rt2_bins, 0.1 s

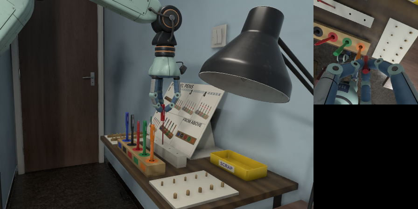R 478 -148 207, 0 1 -100, -36 -93 -1, 7, tips 0 -12 146, 10 6 146, -10 6 146. Base. Camera 31 -698 309, 60 79 -13, 79 -61 2

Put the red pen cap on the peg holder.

0 128 107 128 128 128 131 255 128 128 128 128 128 128 128 128 128 128 128 128
